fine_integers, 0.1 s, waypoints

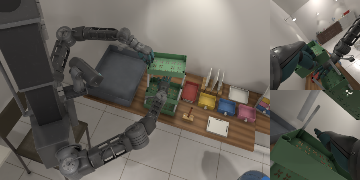R 716 137 149, 35 36 -87, 55 67 50, 20, tips 56 104 74, 26 126 113, 4 153 102, -17 144 99. L 616 197 374, 28 -32 -91, -63 65 -42, 0, tips 16 -41 124, 21 -54 126, 3 -51 124, -12 -49 121. Base. Camera 61 -747 1500, 28 55 -79, 92 -38 6
71640,13726,14851,9805,26760,7003,2035,5560,10407,7421,2607,12554,11253,409,15331,10197,-1722,14366,9877,61551,19686,37411,-10917,27193,-6124,0,1556,-4113,12361,2096,-5378,12568,311,-5124,12433,-1190,-4909,12084,0,0,0

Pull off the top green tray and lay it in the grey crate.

68738,10381,16335,9795,26725,7077,2744,5483,10371,7438,2637,14041,10038,410,15309,10196,-1719,14377,9852,61549,19629,37284,-10812,27128,-6008,0,1725,-7907,10115,1819,-2780,11164,445,-4264,11983,-1150,-4450,11842,10,4,-5
